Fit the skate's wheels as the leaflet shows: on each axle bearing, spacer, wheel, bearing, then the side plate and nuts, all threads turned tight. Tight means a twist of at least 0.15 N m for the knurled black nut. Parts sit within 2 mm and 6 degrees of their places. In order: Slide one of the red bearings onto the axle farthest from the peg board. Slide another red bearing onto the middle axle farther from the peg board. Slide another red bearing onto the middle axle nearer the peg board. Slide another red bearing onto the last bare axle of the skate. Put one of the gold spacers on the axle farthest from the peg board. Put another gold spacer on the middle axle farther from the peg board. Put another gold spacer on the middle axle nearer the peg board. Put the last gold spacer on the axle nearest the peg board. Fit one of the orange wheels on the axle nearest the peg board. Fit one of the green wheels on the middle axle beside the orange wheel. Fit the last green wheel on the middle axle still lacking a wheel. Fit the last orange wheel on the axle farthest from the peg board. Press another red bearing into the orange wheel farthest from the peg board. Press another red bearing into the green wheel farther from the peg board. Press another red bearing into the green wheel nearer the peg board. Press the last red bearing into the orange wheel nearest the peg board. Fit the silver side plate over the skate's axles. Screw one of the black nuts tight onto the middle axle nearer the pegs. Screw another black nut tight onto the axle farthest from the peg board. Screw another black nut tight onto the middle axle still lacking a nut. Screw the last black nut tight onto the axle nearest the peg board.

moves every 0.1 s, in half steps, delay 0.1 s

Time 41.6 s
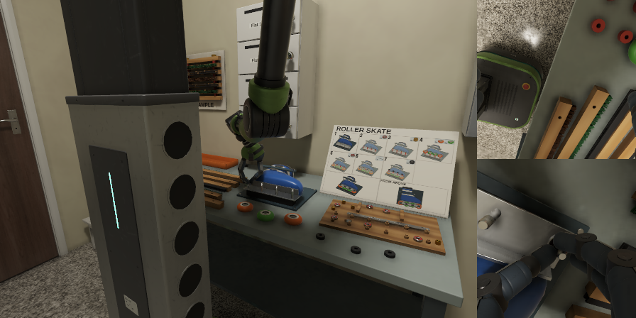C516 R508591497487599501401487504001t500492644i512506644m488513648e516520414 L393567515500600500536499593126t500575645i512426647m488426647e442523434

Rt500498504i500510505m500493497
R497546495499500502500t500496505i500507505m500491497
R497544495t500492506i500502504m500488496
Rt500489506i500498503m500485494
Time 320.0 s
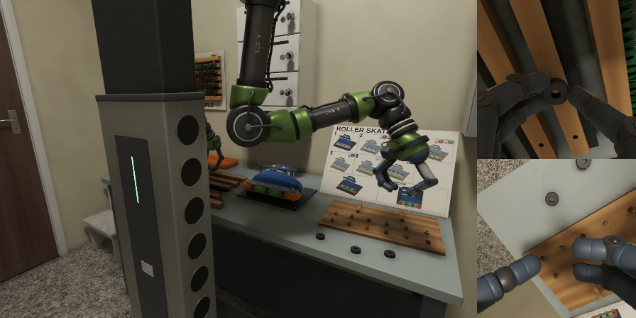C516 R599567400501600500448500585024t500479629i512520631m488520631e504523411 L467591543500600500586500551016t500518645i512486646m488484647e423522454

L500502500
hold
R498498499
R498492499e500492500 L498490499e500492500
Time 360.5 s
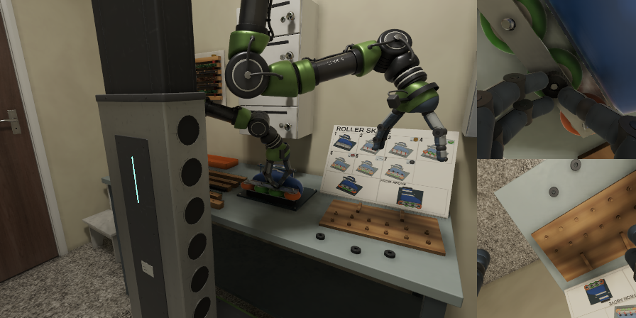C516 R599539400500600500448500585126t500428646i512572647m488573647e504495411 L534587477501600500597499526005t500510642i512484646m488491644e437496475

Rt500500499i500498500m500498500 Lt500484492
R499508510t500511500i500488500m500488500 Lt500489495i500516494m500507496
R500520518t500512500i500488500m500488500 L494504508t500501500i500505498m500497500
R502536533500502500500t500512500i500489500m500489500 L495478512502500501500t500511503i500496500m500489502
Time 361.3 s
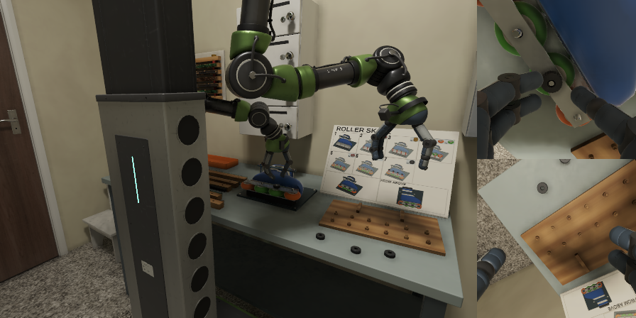C516 R599549409500600499453501588086t500448646i512551647m488552647e505495409 L533574482500600499593500536029t500523646i512478646m488477646e433496476

R469566560501532498500t500512500i500488500m500489500 L461374569500414500500m500501500
R458562556501538498500t500512500i500488500m500489500 L441392571500400500500t500499500
R450560554500546500500t500512500i500488500m500488500 L429404573502394501500
R442556545500550500500t500512500i500488500m500488500 L413416573502392501500
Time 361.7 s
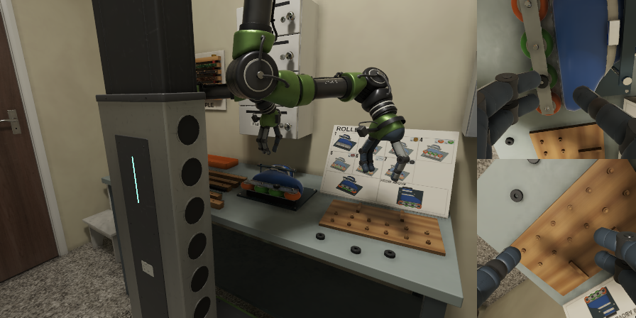C516 R593561419501600499472501596059t500462646i512538647m488539647e507495407 L525554494501600499563500578028t500523646i512478646m488478646e428496475

R437554538501556498500t500512500i500488500m500488500 L400424576502392501500
R436550527503558497500t500507500i500488500m500488500 L388434578502392501500
R437546520504558495500t500506500i500494500m500494500 L377440579502392501500
R440542513505558494500t500504500i500495500m500494500 L364446579502394501500
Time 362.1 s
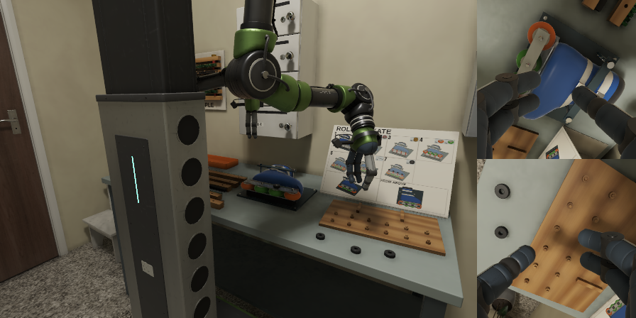C516 R584569425502600499501501600037t500472646i512526647m488527647e507495405 L510543505501600499513500599028t500523646i512478646m488478646e423496475

R442540507505558494500t500507499i500496499m500496499 L355452580502396501500
R445538501507558495500t500501500i500498500m500498500 L347460578502402501500
R449536496505558497500m500499500 L344466578502406501500
R453536494505558497500 L339474574502414501500
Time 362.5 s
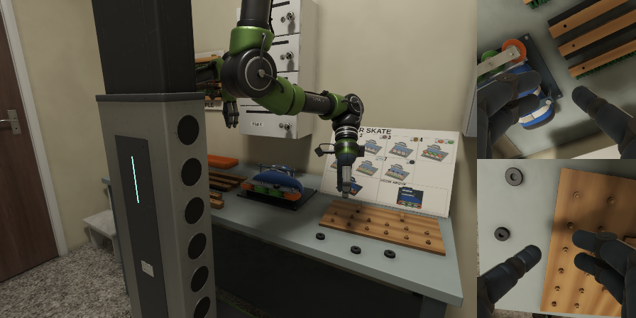C516 R573576426506600501539496592029t500477645i512522647m488523647e504494403 L483535521502600500449501586028t500523646i512478646m488478646e415495468

R455536491504558498500t500499500 L339480572502420501500
R458536488504558501500 L337484567502428501500
R462534486504558501500 L335488563500434503500
R464536483506558502500 L332496561499442504500
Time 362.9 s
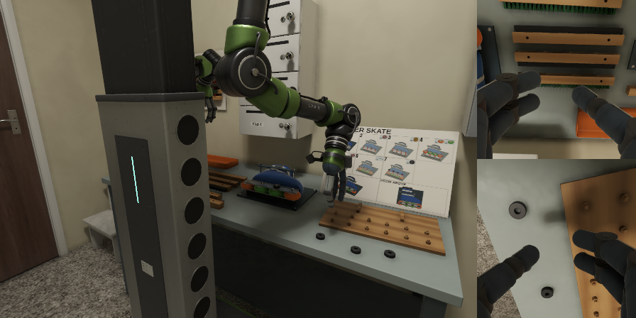C516 R567582425507600501564494576030t500476646i512523647m488523647e502494402 L459532531502600500420502560028t500523646i512478646m488478646e414494460

R466536482503558503500 L331500557499448504500
R465540479502554507500 L329506553499456504500
R464542478499548510500 L328512547500462503500
R467542477499538510500 L327520539500472503500
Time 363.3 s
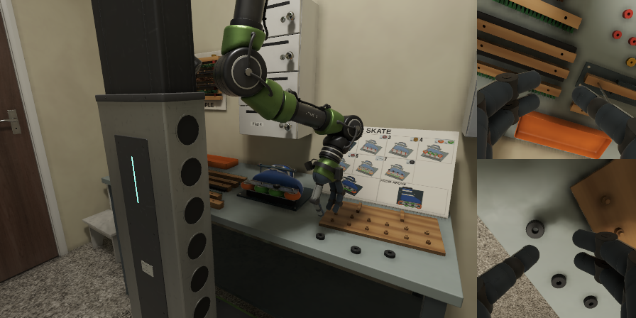C516 R560589421504600501588496548030t500476646i512523647m488523647e500494405 L428532542502600499405502531028t500523646i512478646m488478646e426494454

R473536480499526507500 L326526527502478504500
R483524483499516504500 L338532511
L358538496502492504500
R498504496 L402530489
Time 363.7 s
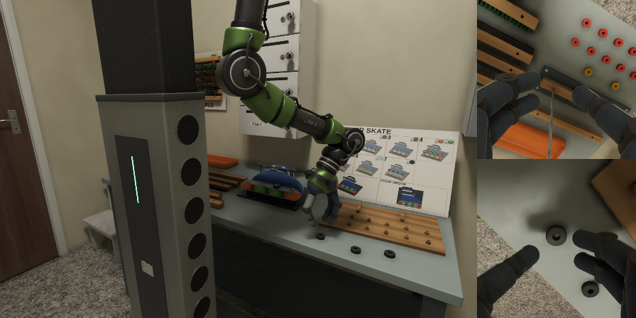C516 R556594418501600500593499536030t500476646i512523647m488523647e500494407 L400537545501600500402501521028t500523646i512478646m488478646e435495458

L447518492
L481506495500500503500
hold
hold
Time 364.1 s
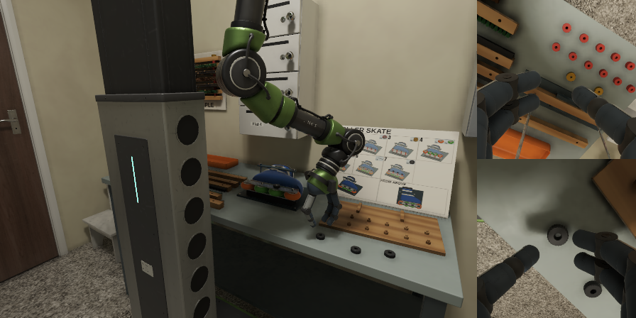C516 R556594418501600500593499536030t500476646i512523647m488523647e500494407 L394539544501600500402501520028t500523646i512478646m488478646e436495459

L500500500
hold
L500500500
L502500501
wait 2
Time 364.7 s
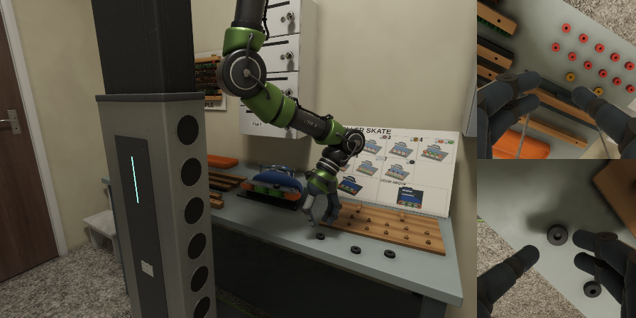C516 R556594418501600500593499536030t500476646i512523647m488523647e501494407 L394539544500600500402500520028t500523646i512478646m488478646e436495459

hold
R500520497500504500500
R503538497502510501500
R503548497
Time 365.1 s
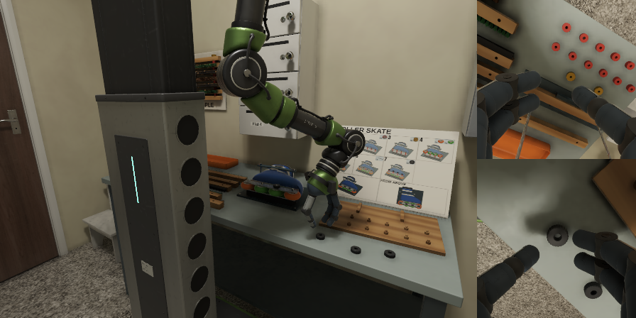C516 R556597418501600500594499535030t500476646i512523647m488523647e502494408 L394539544500600500402500520028t500523646i512478646m488478646e436495459

R503546497500506500500
R501536498
R498526499
R500514500
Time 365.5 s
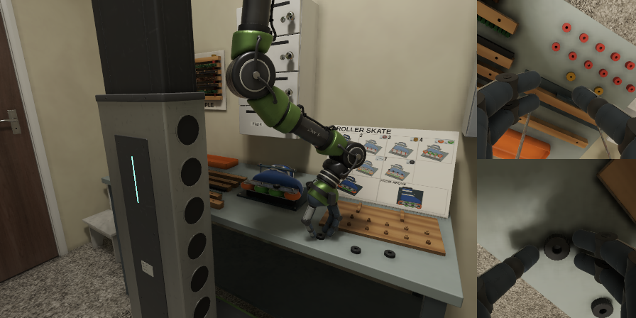C516 R557604418500600500595500532030t500476646i512523647m488523647e506495409 L394539544500600500402500520028t500523646i512478646m488478646e436495459

hold
hold
hold
Rt500505500i500495500m500495500
hold
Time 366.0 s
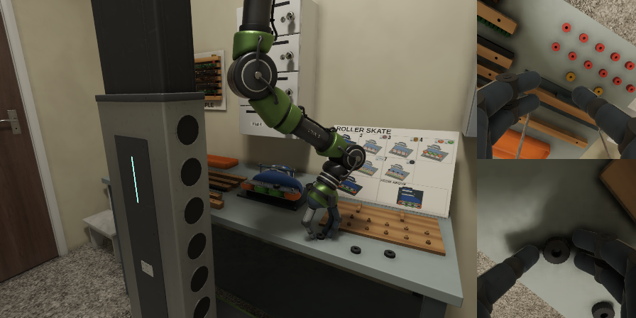C516 R557604418501600500595500532030t500476645i512523647m488523647e507495409 L394539544500600500402500520028t500523646i512478646m488478646e436495459

Ri500495500m500495500
Rt500505500i500495500m500495500
Rt500505500i500495500m500495500
Rt500505500i500495500m500495500
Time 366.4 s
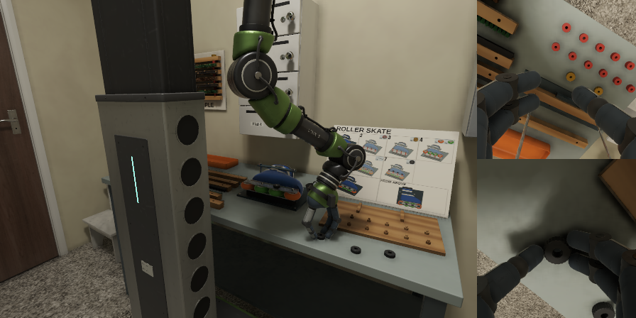C516 R556604418500600500595500532019t500481646i512517647m488517647e507495409 L394539544500600500402500520028t500523646i512478646m488478646e436495459

Rt500501500i500494500m500499500
Rt500503499i500498499m500497499
Rt500507497i500496498m500495498
Rt500509497i500495498m500494498
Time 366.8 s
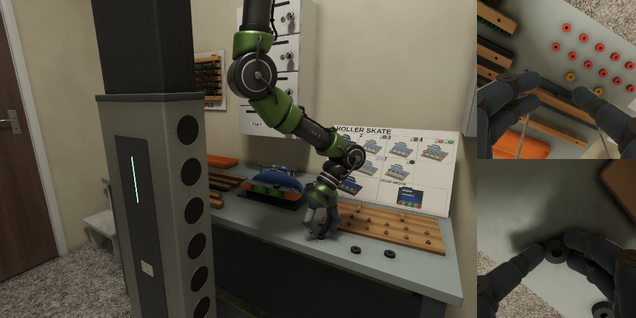C516 R557604418500600500595500532018t500481646i512515647m488516647e507495409 L394539544500600500402500520028t500523646i512478646m488478646e436495459

R500492497i500495498m500494498
R498474499i500495498
R504448514501488498500
R512424539501468496500
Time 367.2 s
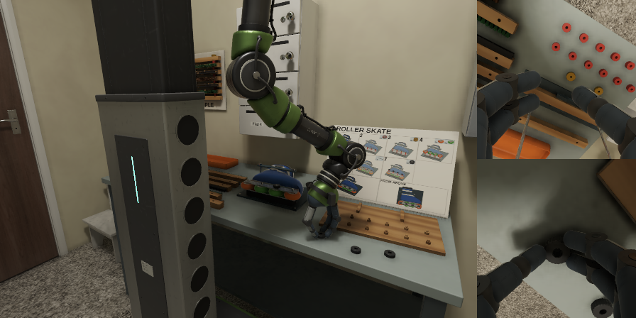C516 R556602418500600500595500532016t500482645i512515647m488515647e506495409 L394539544500600500402500520028t500523646i512478646m488478646e436495459

R517416561502442494500
R511424571502420491500
R502438572502404494500
R494450570501398496500
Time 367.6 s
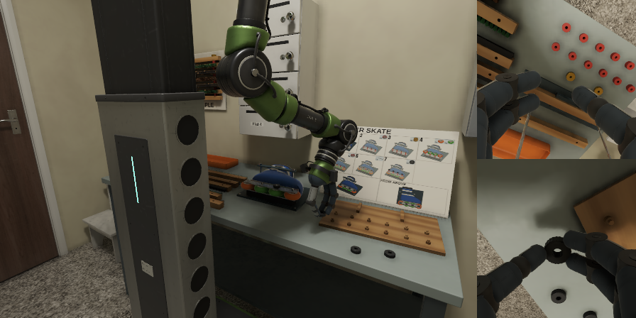C516 R559588429504600502573495568016t500482645i512515646m488515647e502494401 L394539544500600500402500520028t500523646i512478646m488478646e436495459

R489456569500396497500
R484462570498396499500
R479466569498396499500
R475470570497396500500
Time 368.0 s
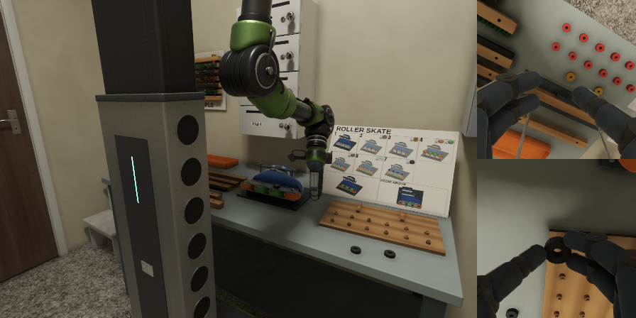C516 R557582440504600503528496596016t500482645i512515646m488515647e505494396 L394539544500600500402500520028t500523646i512478646m488478646e436495459

R472474571497396500500
R472476571496396502500
R470478571495396503500
R467480571495396503500
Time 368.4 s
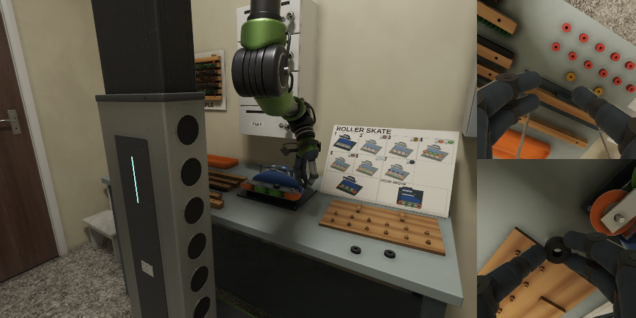C516 R552577452502600503467498594016t500482645i512515646m488515647e511494392 L394539544500600500402500520028t500523646i512478646m488478646e436495459

R464480569496396502500
R462484567497396500500
R458486566500396500500
R458488566500396500500
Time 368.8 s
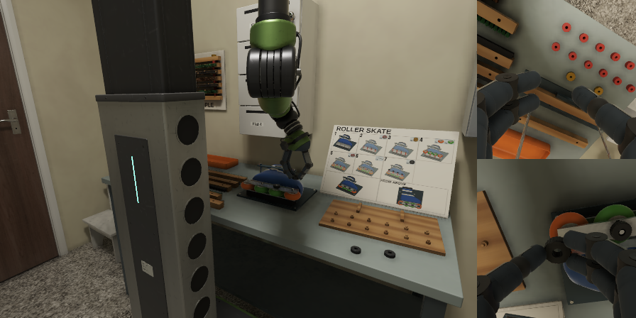C516 R545574466500600500414500551016t500482645i512515646m488515647e518494393 L394539544500600500402500520028t500523646i512478646m488478646e436495459

R455488564500396500500
R455490564502396501500
R452492564502396501500
R450494563502396501500
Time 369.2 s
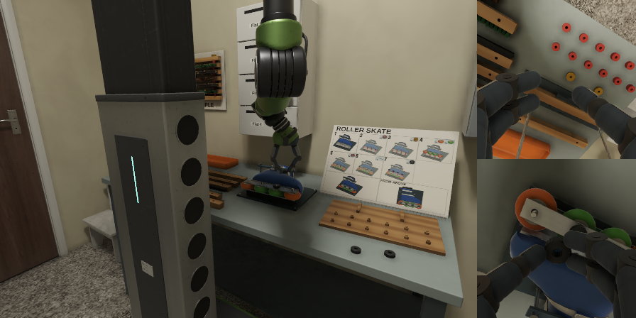C516 R539572476500600499400500499016t500482645i512515646m488515647e521494392 L394539544500600500402500520028t500523646i512478646m488478646e436495459

R447496560502396501500
R446498559502396501500
R443500556502396501500
R440502554503396500500
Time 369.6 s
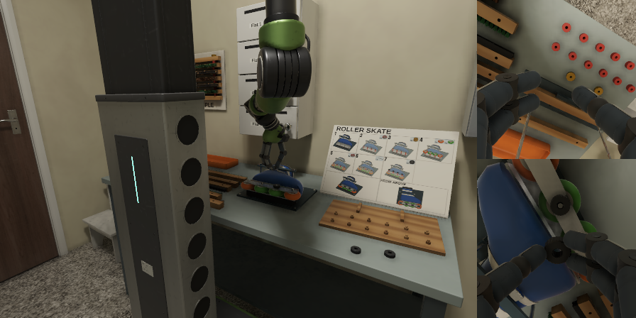C516 R528572487500600499424499435016t500482645i512515646m488515647e523495393 L394539544500600500402500520028t500523646i512478646m488478646e436495459

R435504550502396501500
R428508546502396501500
R420514537502408501500
R411520520503428503500
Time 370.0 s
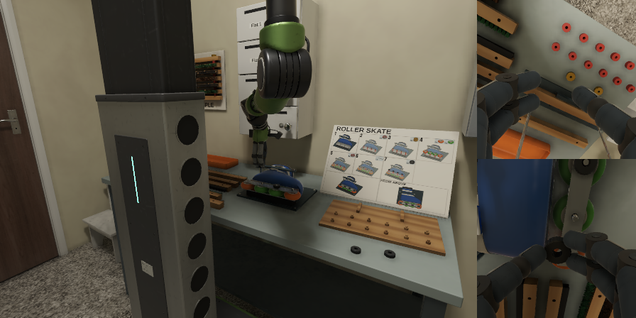C516 R516573496501600499474500403016t500482645i512515646m488515647e523495396 L394539544500600500402500520028t500523646i512478646m488478646e436495459

R424520504500454503500
R451514496500478503500
hold
hold
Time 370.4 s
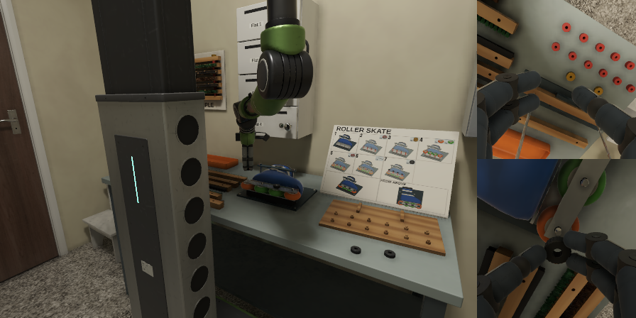C516 R507576497501600500494500400016t500482645i512515646m488515647e524495398 L394539544500600500402500520028t500523646i512478646m488478646e436495459

hold
hold
R501514496503500503500
R501530496
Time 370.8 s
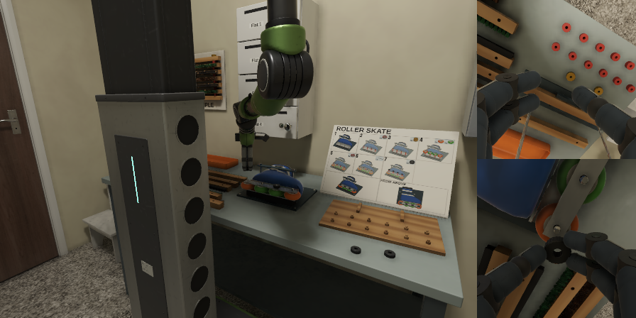C516 R507576497500600500494500400016t500482645i512515646m488515647e524495398 L394539544500600500402500520028t500523646i512478646m488478646e436495459

R502542494505500504500
R503544497505500504500
R503536497
R501528498
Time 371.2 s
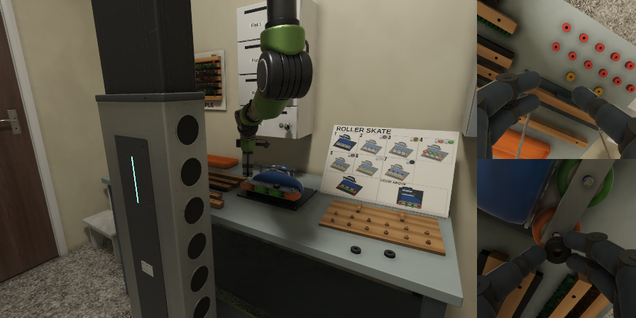C516 R507583496498600503494503400016t500482645i512515646m488515647e524495399 L394539544500600500402500520028t500523646i512478646m488478646e436495459

R501520498
R501516498
R500510500
hold
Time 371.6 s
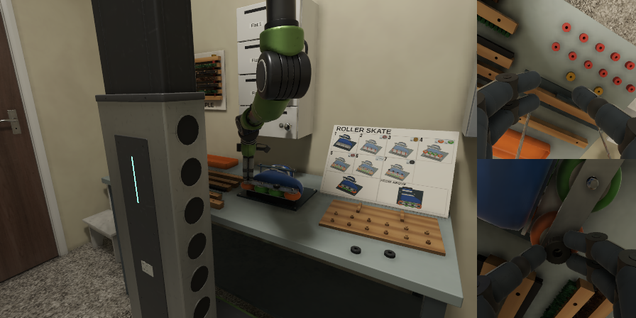C516 R507586496497600503494503400016t500482645i512515646m488515647e524496400 L394539544500600500402500520028t500523646i512478646m488478646e436495459

R500502497
hold
hold
R498502496498528499500t500510497i500493498m500492497
R498502496498556499500t500511496m500491497
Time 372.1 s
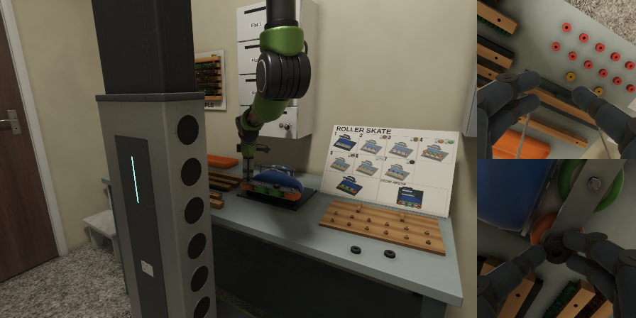C516 R507587496498600503494503400016t500482645i512514646m488515647e524496400 L394539544500600500402500520028t500523646i512478646m488478646e436495459

R500502497498578499500
R500502497500594500500m500492497
R500502497500616500500
R500500497498638499500
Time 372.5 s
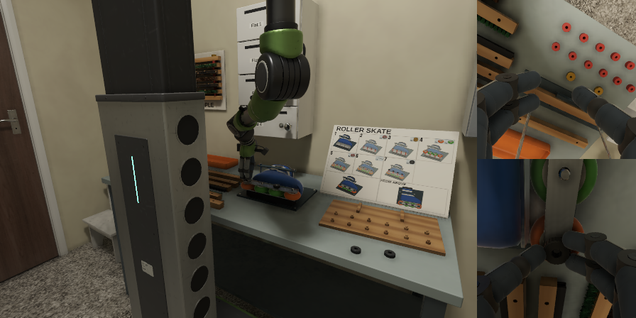C516 R507587496499600503451502413015t500482645i512514646m488515646e524496404 L394539544500600500402500520028t500523646i512478646m488478646e436495459

R500500497498650499500
R500500497498654499500
R500500497498654499500
R500500497497654497500
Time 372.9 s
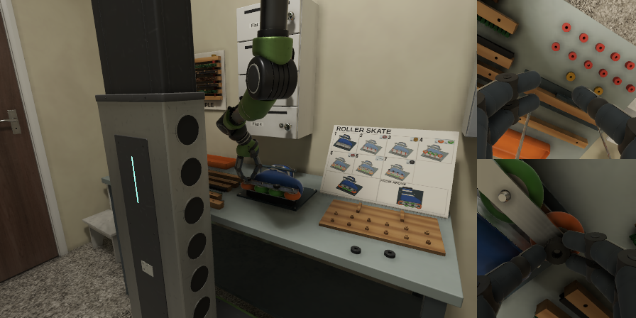C516 R507587496501600503400501491015t500482645i512514646m488515646e518496420 L394539544500600500402500520028t500523646i512478646m488478646e436495459

R500500497496654499500
R500500497497654500500
R500500497497654500500
R500500497497654500500
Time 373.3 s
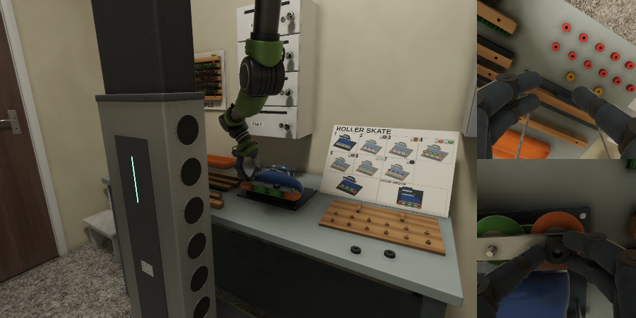C516 R507587496502600501423501564015t500482645i512514646m488515646e515494431 L394539544500600500402500520028t500523646i512478646m488478646e436495459

R500500497499654502500
R501500496499654502500
R501500496499654502500
R501500496499654502500
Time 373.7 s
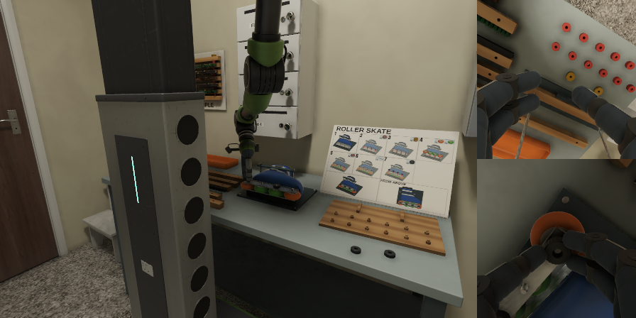C516 R507587496501600499502501600015t500483645i512514647m488515646e517493437 L394539545500600500402500520028t500523646i512478646m488478646e436495459

R500502497499654502500
R500502497502654501500
R500500497502654501500
R501500496502654501500
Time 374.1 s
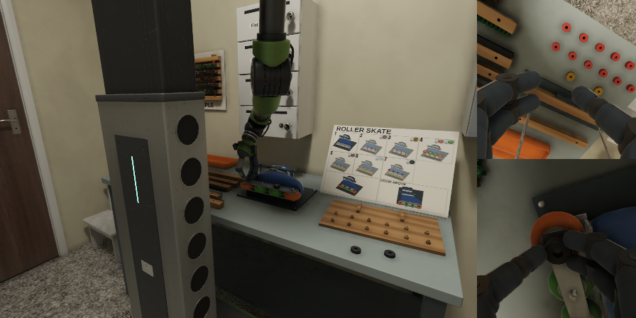C516 R506587496500600499579501561015t500483645i512515647m488515646e521494431 L394539544500600500402500520028t500523646i512478646m488478646e436495459

R501500496502656501500
R501502496500656500500
R501502496500656500500
R501502496501646498500
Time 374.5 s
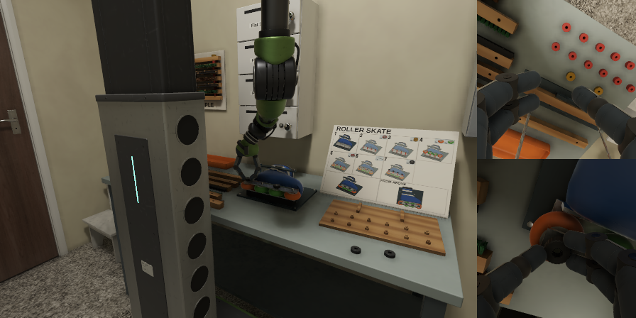C516 R507587496500600499594500465015t500483645i512515647m488515646e521496412 L394539544500600500402500520028t500523646i512478646m488478646e436495459

R501500496503626500500
R501500496503608500500
R501500496503590500500
R498502496503560500500
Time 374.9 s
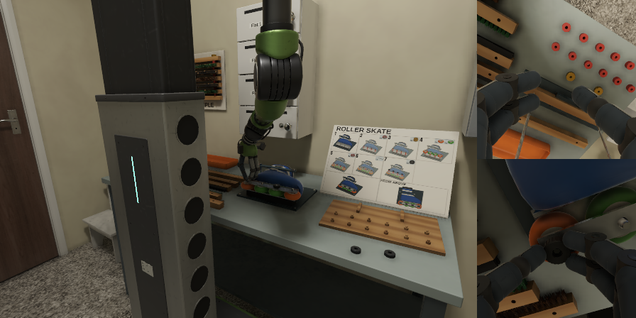C516 R507587496499600499551499414015t500482645i512514646m488515646e522496403 L394539544500600500402500520028t500523646i512478646m488478646e436495459

R498500496503532500500
hold
hold
hold
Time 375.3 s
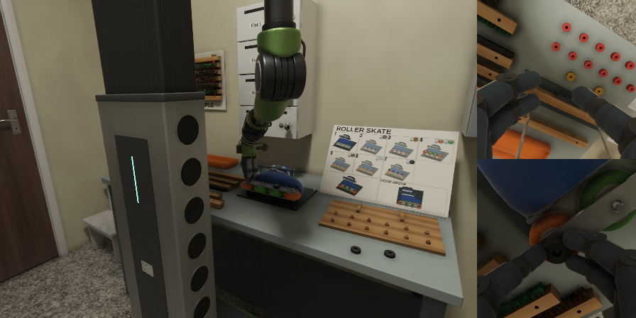C516 R507587496499600500538500408015t500482645i512514647m488515646e522496402 L394539544500600500402500520028t500523646i512478646m488478646e436495459

Rt500507498i500495498m500494498
Rt500502499i500498499m500498499
Rt500499500i500501500m500501500
Rt500498500i500502500m500502500
Rt500497500i500504500m500504500
Rm500503500
hold
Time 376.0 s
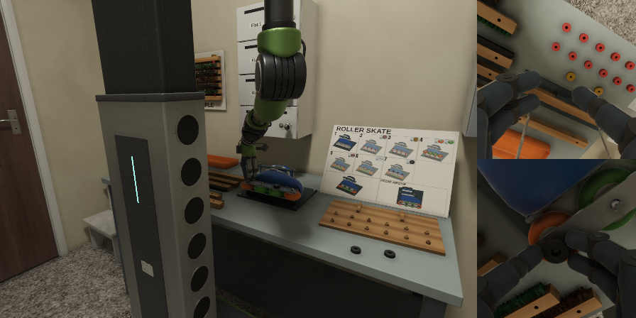C516 R507587496499600500538500407023t500478645i512518647m488519646e522496401 L394539544500600500402500520028t500523646i512478646m488478646e436495459

R500500500
R500500500500492500500t500501500i500502500m500502500
R501498498498466499500i500502500
R501496498498436499500
R498494499500412500500t500499500
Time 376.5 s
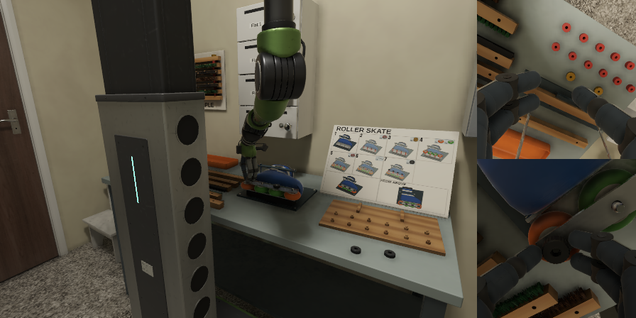C516 R507587496500600500543500410024t500479645i512520647m488520646e522496402 L394539544500600500402500520028t500523646i512478646m488478646e436495459

R498496499502390501500
R498498499502370501500t500501500
R499498502500354503500t500501500
R499498502500348503500
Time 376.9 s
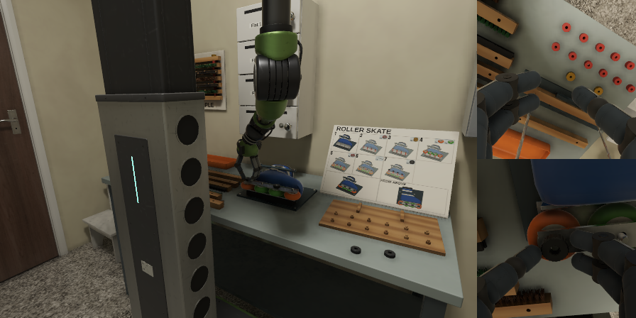C516 R507587496501600500591499459025t500478645i512520647m488521647e521496411 L394539544500600500402500520028t500523646i512478646m488478646e436495459

R500498500500346503500
R501498498499348502500
R500498497500348500500
R500498497498348499500t500499500
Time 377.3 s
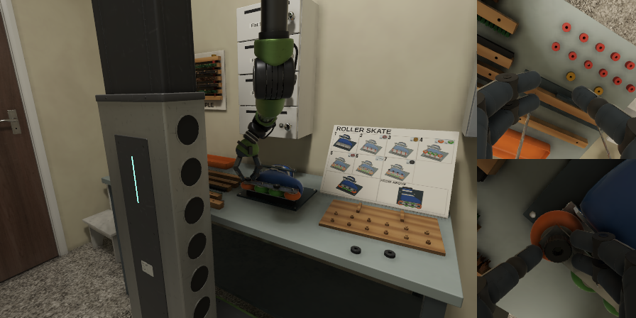C516 R506587496500600501594500535025t500479645i512520647m488521647e521496423 L394539544500600500402500520028t500523646i512478646m488478646e436495459

R501500496498346499500
R503498497498346499500
R501498498498348499500
R501498498500348500500
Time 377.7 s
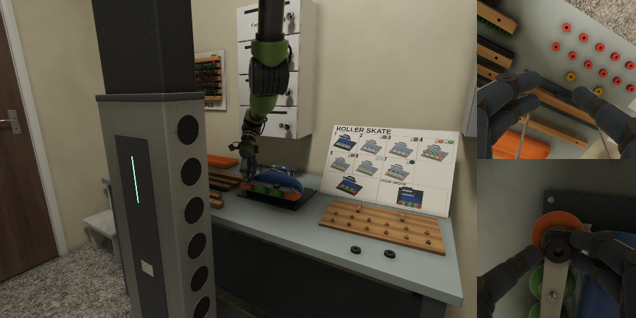C516 R507587496499600500530500595026t500478645i512520647m488521647e519494435 L394539544500600500402500520028t500523646i512478646m488478646e436495459

R500500497500348500500
R500500497500348500500
R501500498501348498500
R501498498501348498500
